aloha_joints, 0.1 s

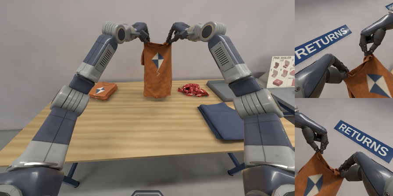R joints 26 97 -50 52 78 -42 -8, 759 -127 1274, 64 34 -69, 61 33 72, 0, tips 14 41 125, 25 51 126, 5 53 126, -10 43 56, -22 42 51. L joints 9 96 -46 49 54 -43 6, 759 3 1273, 63 -34 -69, -61 33 -72, 0, tips 14 -42 125, 25 -50 126, 5 -53 125, -10 -43 56, -22 -42 51. Torso joints 516. Base. Head 0 40. Camera 120 -1 1387, 76 0 -65, 0 -100 0
[0.153, 1.668, -0.798, 0.862, 0.950, -0.752, 0.108, 0.00, 0.014, -0.042, 0.125, 0.025, -0.050, 0.126, 0.005, -0.053, 0.125, -0.010, -0.043, 0.056, -0.022, -0.042, 0.051, 0.451, 1.690, -0.878, 0.906, 1.361, -0.732, -0.137, 0.00, 0.014, 0.041, 0.125, 0.025, 0.051, 0.126, 0.005, 0.053, 0.126, -0.010, 0.043, 0.056, -0.022, 0.042, 0.051, 0.516, 0.000, 0.000, 0.000, -0.001, 0.701]

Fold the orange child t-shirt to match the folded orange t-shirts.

[0.074, 1.681, -0.769, 0.651, 1.029, -0.647, -0.075, 0.00, 0.021, -0.083, 0.100, 0.017, -0.029, 0.115, 0.005, -0.034, 0.114, -0.010, -0.043, 0.056, -0.021, -0.041, 0.052, 0.348, 1.686, -0.832, 0.705, 1.420, -0.685, -0.332, 0.00, 0.021, 0.084, 0.100, 0.017, 0.029, 0.115, 0.004, 0.032, 0.114, -0.010, 0.043, 0.056, -0.022, 0.042, 0.051, 0.516, 0.000, 0.000, 0.000, -0.001, 0.701]
